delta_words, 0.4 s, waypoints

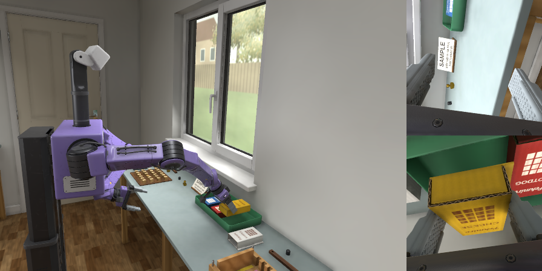R 156 623 1205, 51 81 27, -47 0 88, 77. L -300 644 1275, 86 34 37, -31 94 -14, 94. Base. Camera 1486, 1 22 98, 100 -4 0

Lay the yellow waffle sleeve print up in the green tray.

R right 13 down 12 away 3 ccw 1 close 2 L right 0 open 1 B500500500
